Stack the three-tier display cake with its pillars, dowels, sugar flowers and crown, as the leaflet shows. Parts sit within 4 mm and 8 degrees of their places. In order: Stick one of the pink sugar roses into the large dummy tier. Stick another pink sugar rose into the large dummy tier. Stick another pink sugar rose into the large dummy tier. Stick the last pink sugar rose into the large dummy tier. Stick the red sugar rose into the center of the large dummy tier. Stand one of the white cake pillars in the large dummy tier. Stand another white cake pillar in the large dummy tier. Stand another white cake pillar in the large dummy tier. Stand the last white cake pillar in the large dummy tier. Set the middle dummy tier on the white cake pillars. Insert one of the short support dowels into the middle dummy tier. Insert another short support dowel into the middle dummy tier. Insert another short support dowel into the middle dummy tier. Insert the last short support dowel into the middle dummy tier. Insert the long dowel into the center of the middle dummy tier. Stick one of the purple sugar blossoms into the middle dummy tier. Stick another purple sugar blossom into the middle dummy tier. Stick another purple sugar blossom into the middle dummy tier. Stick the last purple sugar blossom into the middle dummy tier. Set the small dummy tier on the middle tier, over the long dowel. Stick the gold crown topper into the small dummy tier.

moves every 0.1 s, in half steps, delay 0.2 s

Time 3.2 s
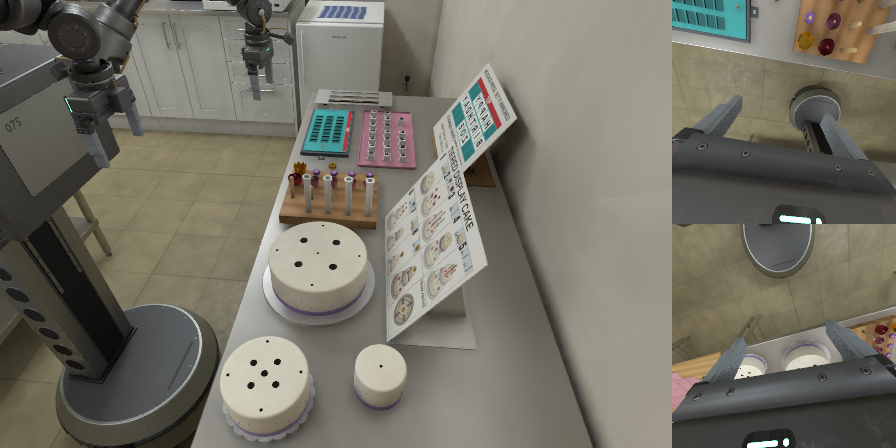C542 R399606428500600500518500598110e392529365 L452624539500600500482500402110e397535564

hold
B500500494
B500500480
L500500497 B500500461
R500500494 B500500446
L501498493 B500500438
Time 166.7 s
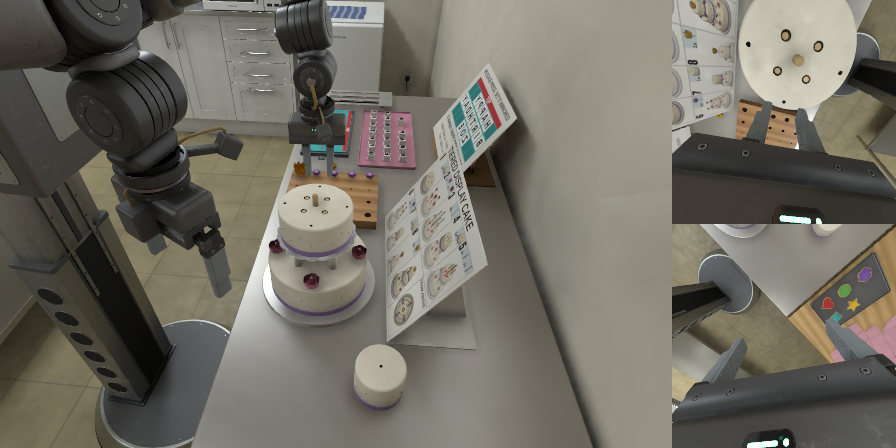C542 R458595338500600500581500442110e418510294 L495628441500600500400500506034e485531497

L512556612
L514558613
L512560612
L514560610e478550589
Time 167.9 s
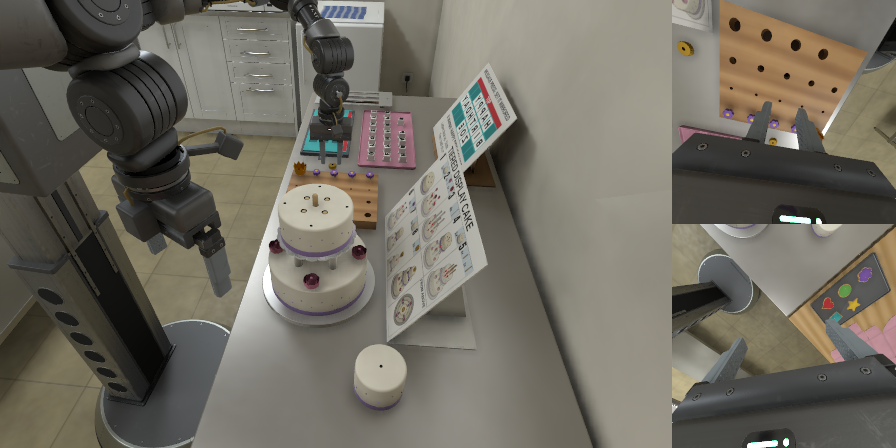C542 R458595338500600500581500442110e418510293 L502663502500600500400500506034e472559544

L509572578
L505562554e484544513
L503544528e491538506
L500522511
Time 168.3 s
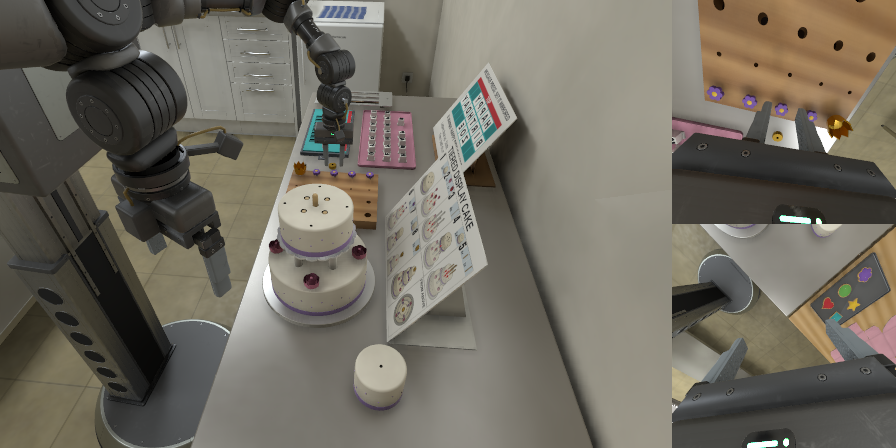C542 R458595338500600500581500442110e418510293 L504678520500600500400500506034e468567548

hold
hold
hold
L501510499
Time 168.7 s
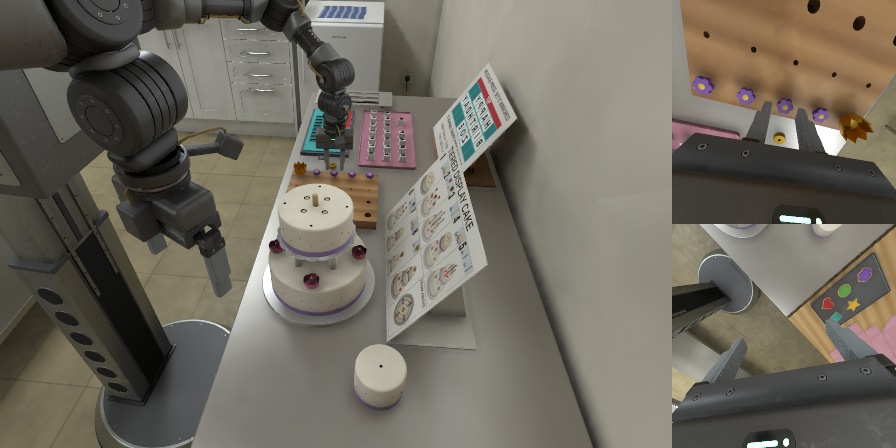C542 R458595338500600500581500442110e418510294 L504681522500600500400500506034e467569549

L501520499
L499528499
L499524499
L500516500
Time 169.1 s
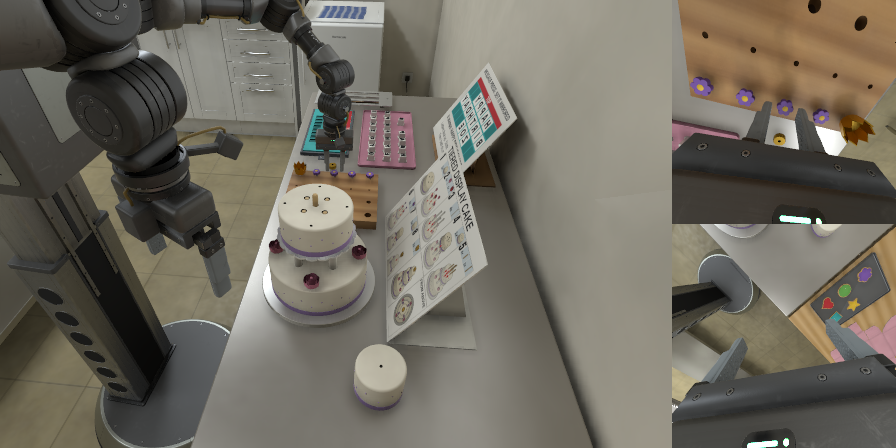C542 R458595338500600500581500442110e418510294 L504683522500600500400500506034e467571548

L500506500
hold
hold
hold
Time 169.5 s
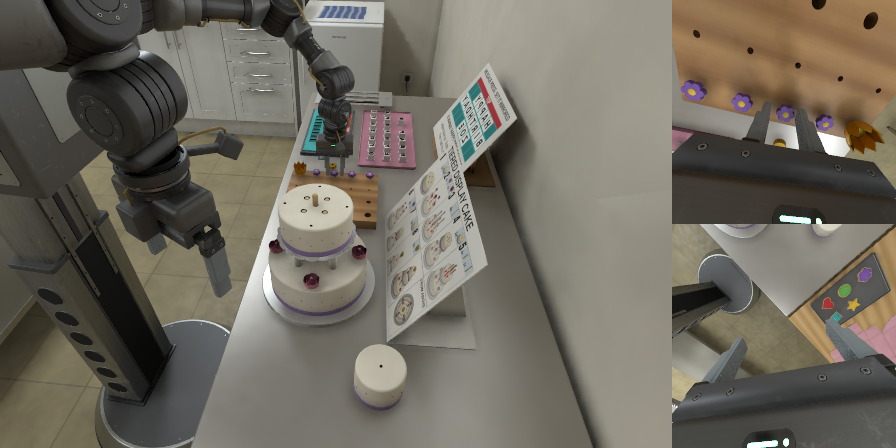C542 R458595338500600500581500442110e418510294 L504686522500600500400500506034e468573547

L500500500500500500497
hold
hold
L500500500500500500497
hold
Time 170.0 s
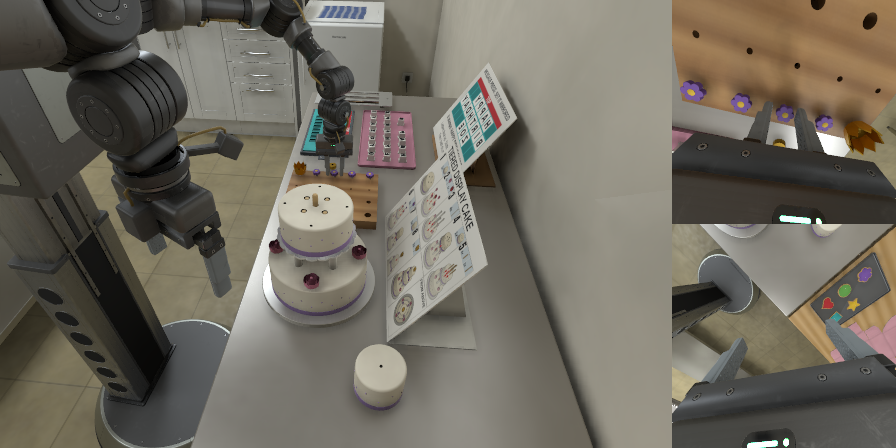C542 R458595338500600500581500442110e418510294 L504686522500600500400500506031e468573547

L500500500500500500497
hold
L500498500500500500497
hold
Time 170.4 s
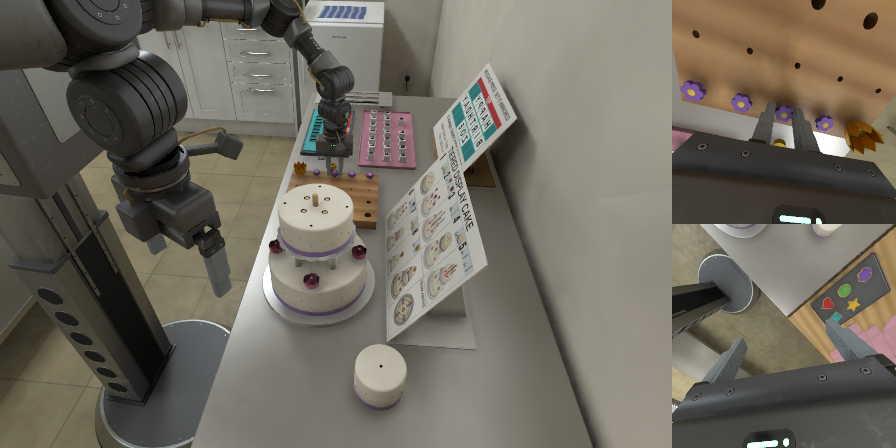C542 R458595338500600500581500442110e418510294 L504686522500600500400500506025e468573547

L500498500500500500497
L499500501
hold
L499490501
L500470500
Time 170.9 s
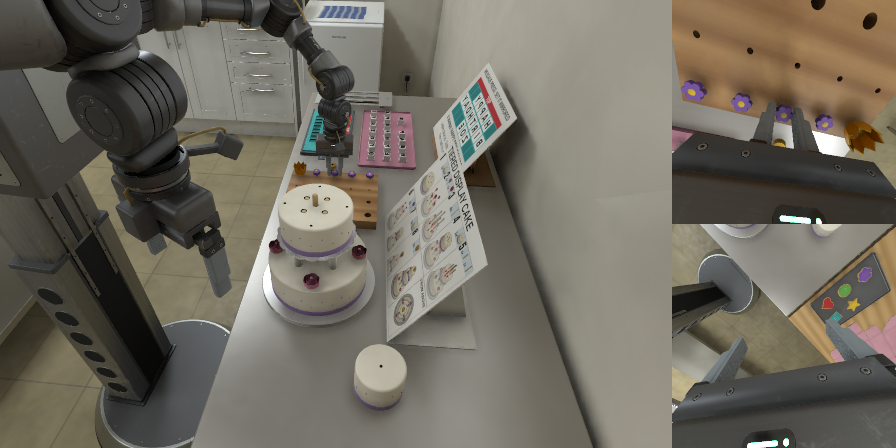C542 R458595338500600500581500442110e418510294 L504685522500600500400500506023e467573547

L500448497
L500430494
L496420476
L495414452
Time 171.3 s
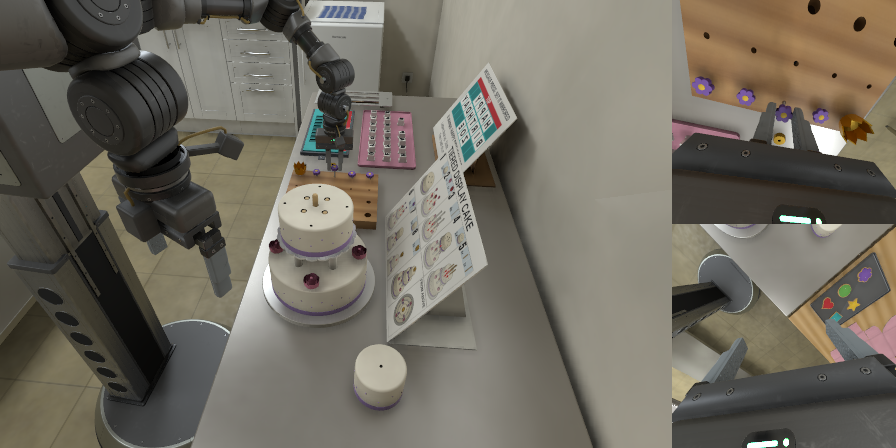C542 R458595338500600500581500442110e418510294 L503677521500600500400500506023e466568550

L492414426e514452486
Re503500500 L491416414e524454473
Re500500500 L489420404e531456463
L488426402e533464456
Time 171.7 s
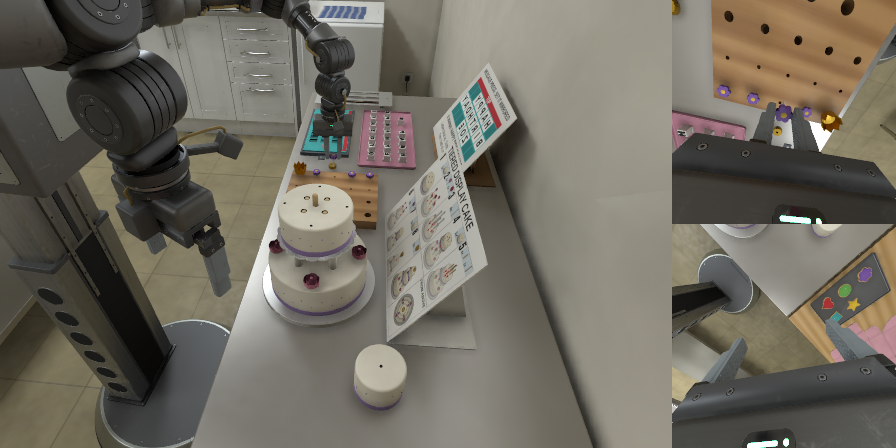C542 R458595338500600500581500442110e419509294 L502660508501600500400501506024e468559549

L488426400e534462446
L488428397
L488432397
L488434394e537454424
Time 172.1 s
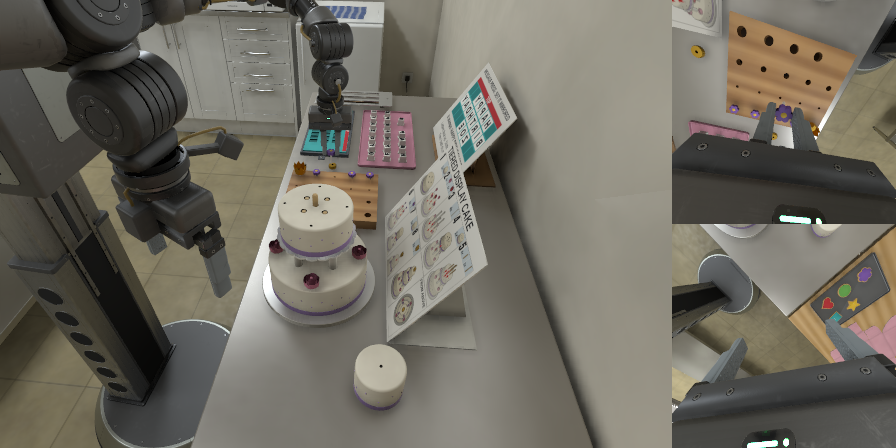C542 R458595338500600500581500442110e418510294 L500648492500600500400500506023e475552540

L486436392e534440418
L488438394e530440414
L486440392e526442407
L488442391e520440401
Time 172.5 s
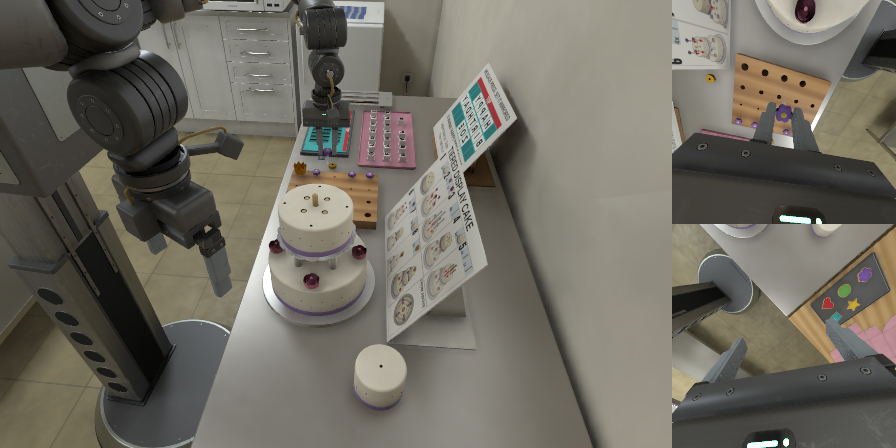C542 R458596338500600500581500442110e418510294 L498636472500600500400500506023e481543525

L486444390e515444401
L488446388e510454400
L486448387
L486452387e499458397
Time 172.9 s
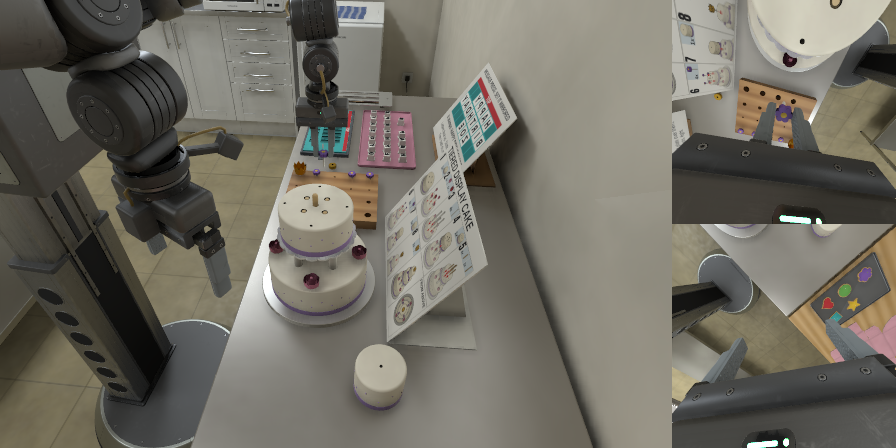C542 R458595338500600500581500442110e418510294 L496625451500600500400500506023e485532506

L485456385e491454391
L485460385e485458391
L485468383e484476392
L485476380
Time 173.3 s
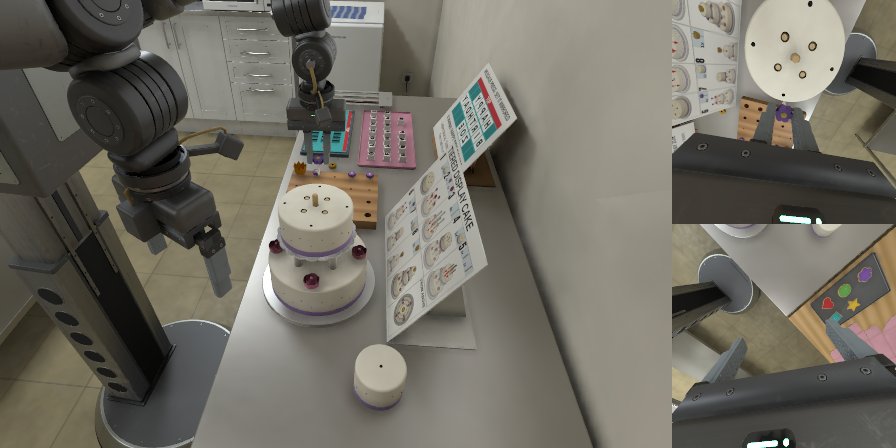C542 R458596338500600500581500442110e418510294 L494617430500600500400500506023e484525486

L486496387
L488520397
L491540425
L495550455
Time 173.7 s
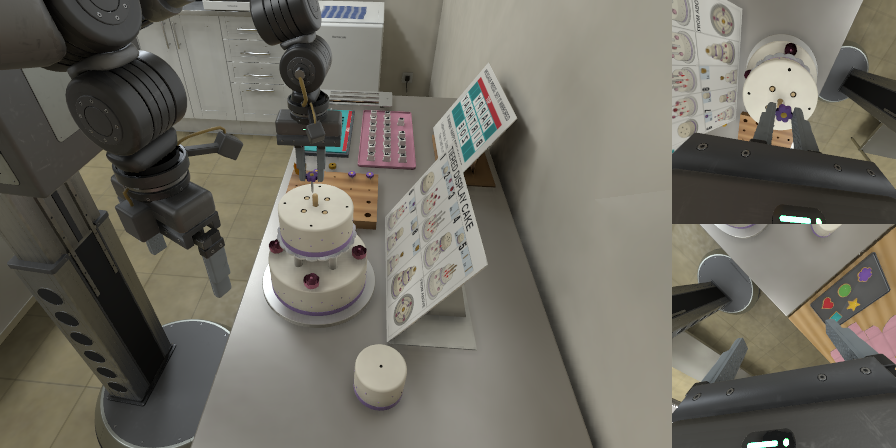C542 R458595338500600500581500442110e418510294 L491616406500600500400500506023e481525466

L500542483
L500526497
hold
hold
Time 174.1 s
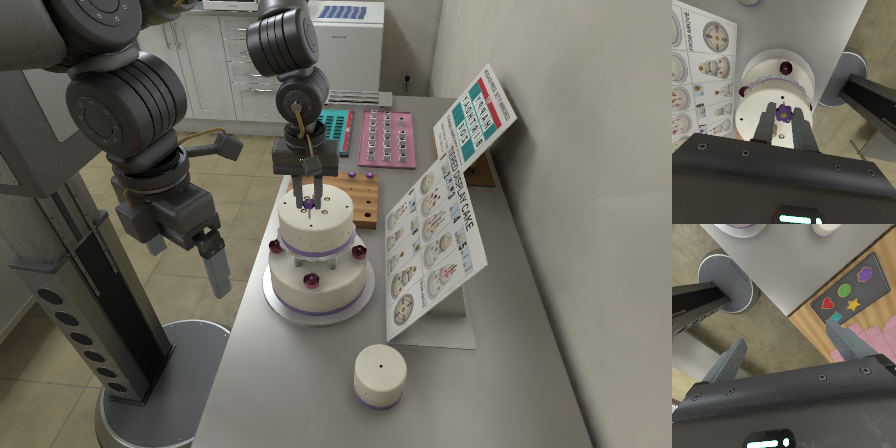C542 R458595338500600500581500442110e418510294 L491623402500600500400500506023e480531459

hold
L500508500
L500516500
L501522501
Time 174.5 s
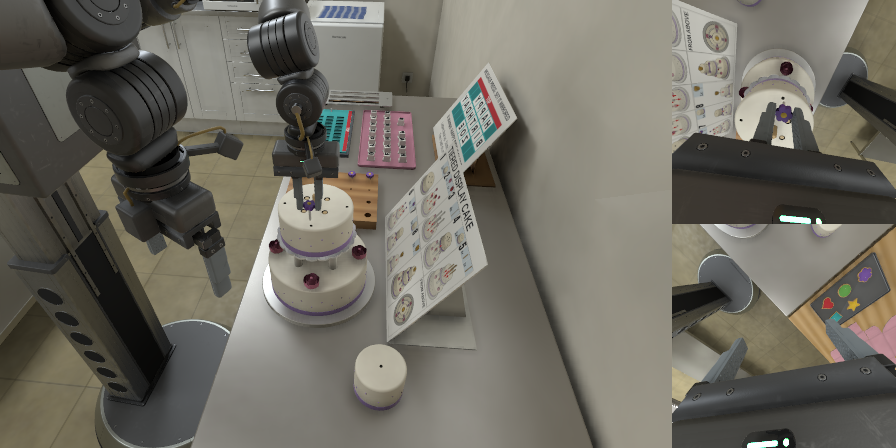C542 R458595338500600500581500442110e418510294 L491623402500600500400500506023e481532459

L500522500
L500528500
L499534499
L500538500e501520493
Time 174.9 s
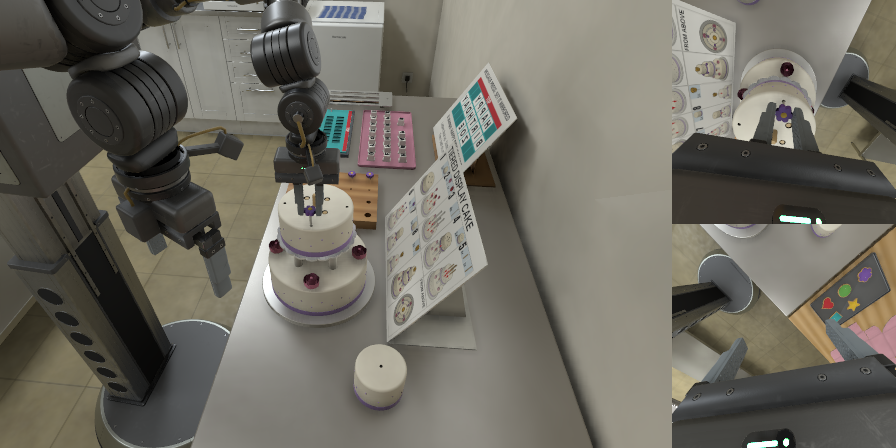C542 R458595338500600500581500442110e418510294 L491628403500600500400500506023e481535459

L499536501
L499524501
hold
hold
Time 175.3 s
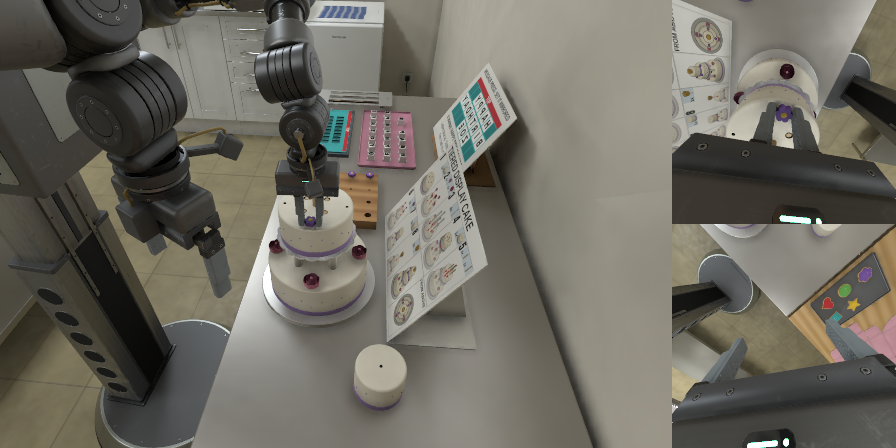C542 R458595338500600500581500442110e418510294 L491634402500600500400500506023e481539458

L500500500
hold
L500500500500500500511
hold
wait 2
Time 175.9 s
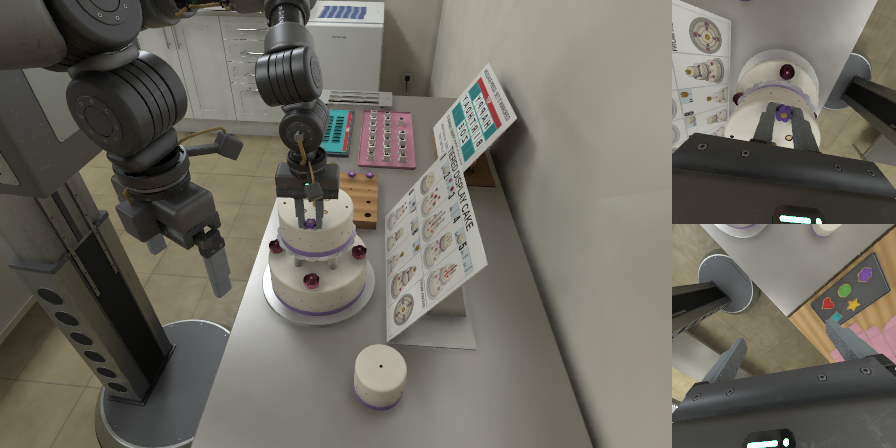C542 R458595338500600500581500442110e418510294 L491634402500600500400500506029e481539457

L500488500
L500468500
L501448507
L504436521
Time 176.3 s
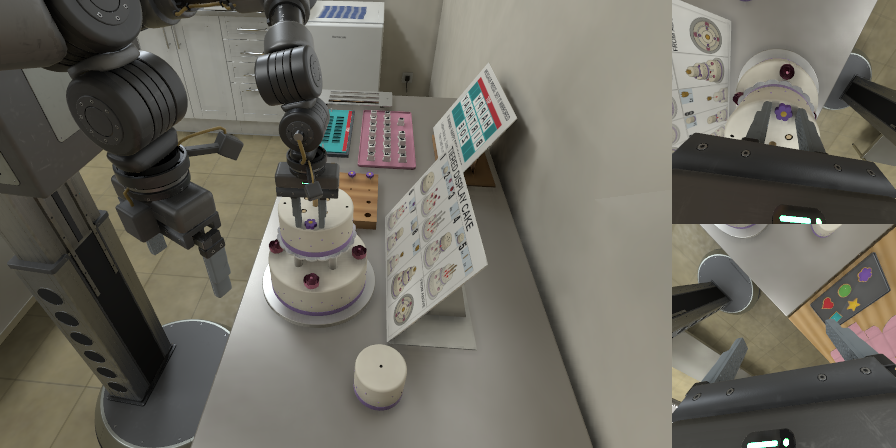C542 R458595338500600500581500442110e418510294 L491632402500600500400500506034e481537458

L510444547
L519464579
L526490606e519480599
L529512620
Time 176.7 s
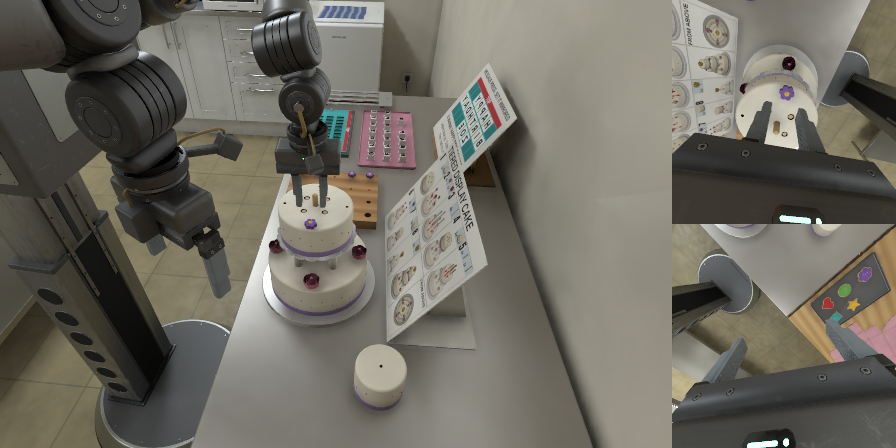C542 R457595338500600500581500442110e418510294 L493622410500600500400500506034e482530466

L528526622
L528534619
L528540616
L526544615e504522598
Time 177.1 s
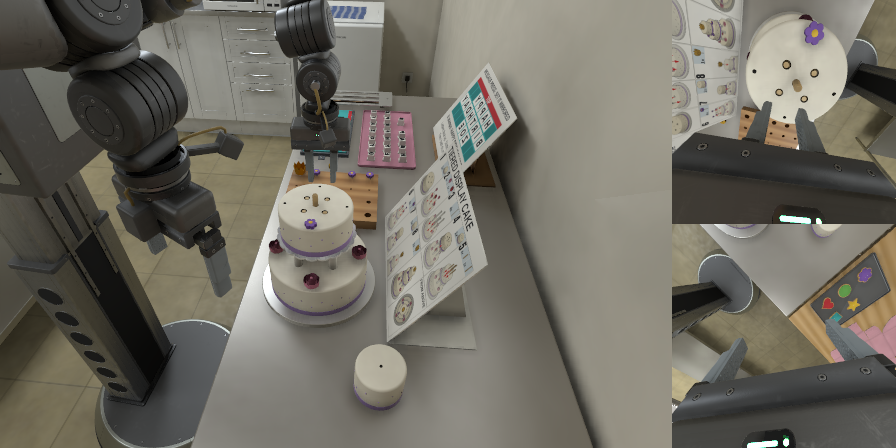C542 R458595338500600500581500442110e418510294 L498626432500600500400500506034e486531487

L526548615e499524593
L528552616e495526592
L528554613e492532586
L526556612e490534581
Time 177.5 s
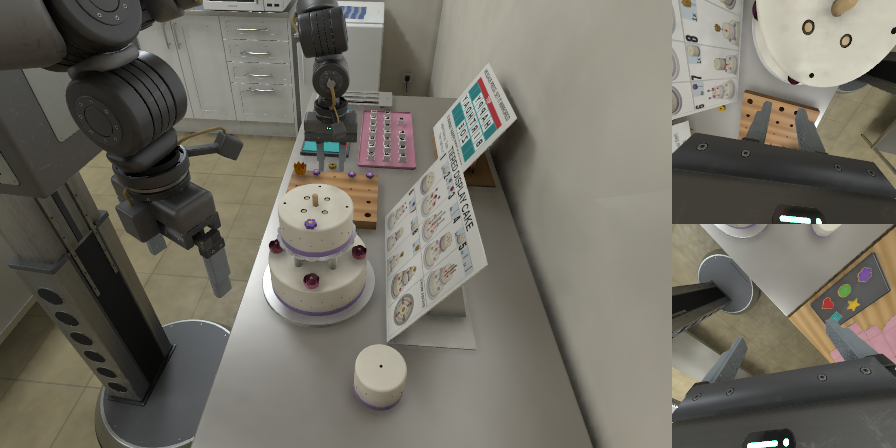C542 R458595338500600500581500442110e418510294 L503634454500600500400500506034e486536505

L526556609e487536578
L523558609
L525560608e480552579
L525562608
